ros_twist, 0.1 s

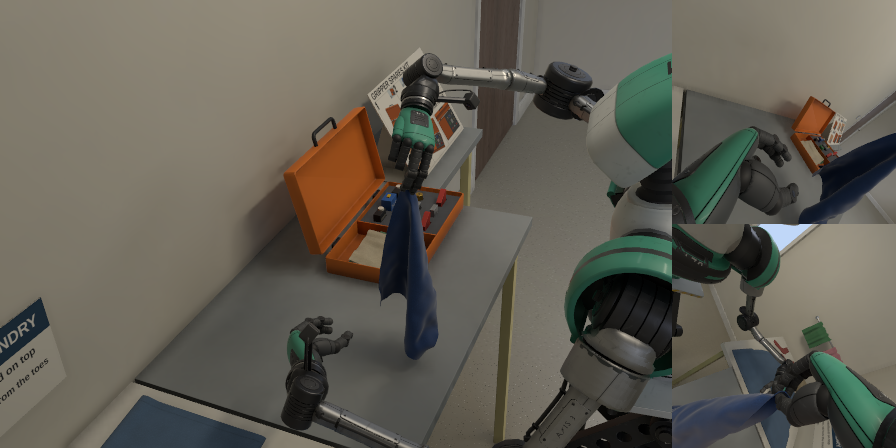R 458 -23 1186, 18 37 -91, -47 85 25, 0, tips 16 43 122, 23 55 124, 6 54 123, -10 43 56, -22 42 51. L 523 180 986, -28 -93 -25, -96 28 4, 31, tips 15 -24 124, 24 -70 125, 6 -69 125, -10 -40 66, -21 -39 60. Base. Camera 30 1117 1838, 39 -76 -51, -91 -42 -6

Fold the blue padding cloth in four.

right_twist: {linear: {x: -0.024, y: 0.000, z: 0.004}, angular: {x: 0.00, y: -0.01, z: 0.42}}
right_gripper: {position: 0.000}
right_thumb: {thumb_x: 0.000, thumb_y: 0.000, thumb_z: 0.000}
right_index: {index_x: 0.000, index_y: 0.000, index_z: 0.000}
right_middle: {middle_x: 0.000, middle_y: 0.000, middle_z: 0.000}
right_ring: {ring_x: 0.000, ring_y: 0.000, ring_z: 0.000}
right_little: {little_x: 0.000, little_y: 0.000, little_z: 0.000}
left_twist: {linear: {x: 0.004, y: -0.033, z: -0.037}, angular: {x: -0.27, y: 0.04, z: -0.18}}
left_gripper: {position: 0.031}
left_thumb: {thumb_x: 0.000, thumb_y: 0.000, thumb_z: 0.000}
left_index: {index_x: 0.000, index_y: 0.000, index_z: 0.000}
left_middle: {middle_x: 0.000, middle_y: 0.000, middle_z: 0.000}
left_ring: {ring_x: 0.000, ring_y: 0.000, ring_z: 0.000}
left_little: {little_x: 0.000, little_y: 0.000, little_z: 0.000}
cmd_vel: {linear: {x: 0.000, y: 0.000}, angular: {z: 0.00}}
